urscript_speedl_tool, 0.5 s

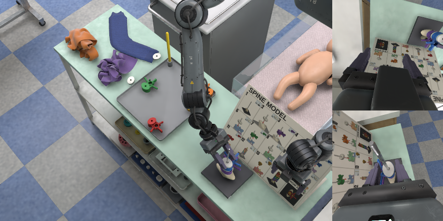R 137 1352 588, 48 70 -52, -74 0 -68, 41. L 323 1268 477, 0 100 0, -68 0 73, 94. Base. Camera 1504, -6 85 52, 100 7 0

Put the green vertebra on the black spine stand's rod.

speedl(in_tool([-0.089, -0.016, -0.132, -0.03, -0.11, 0.20]), a=5) # right
rq_move(143) # right
speedl(in_tool([0.000, 0.000, 0.000, 0.00, 0.00, 0.00]), a=5) # left
rq_move(0) # left
set_base([0.000, 0.000, 0.000])
